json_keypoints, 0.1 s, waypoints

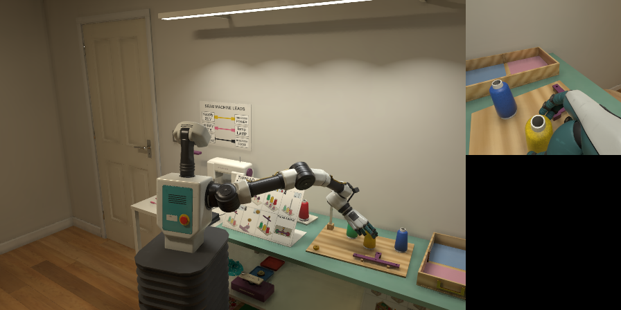R 403 -770 92, 34 -52 -79, -84 -55 0, 59, tips 15 10 124, 24 83 125, 7 84 125, -10 40 66, -21 39 60. Base. Camera -1323 -694 912, 91 32 -26, 33 -94 -2
{"arm": {"points": [362.9, -708.3, 186.2, 436.3, -748.8, 91.8, 370.4, -791.7, 91.7], "thumb": [15.5, 9.8, 124.4], "index": [23.5, 83.3, 125.1], "middle": [6.7, 83.5, 125.1], "ring": [-9.6, 40.1, 65.7], "little": [-21.4, 38.7, 59.5]}, "base": [0.0, 0.0, 0.000]}

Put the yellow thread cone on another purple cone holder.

{"arm": {"points": [362.4, -708.0, 186.6, 433.4, -750.1, 92.3, 373.0, -789.9, 92.3], "thumb": [15.5, 14.8, 124.4], "index": [23.5, 78.3, 125.1], "middle": [6.7, 78.5, 125.1], "ring": [-9.6, 40.1, 64.8], "little": [-21.2, 38.4, 58.0]}, "base": [-0.3, -0.6, -0.001]}
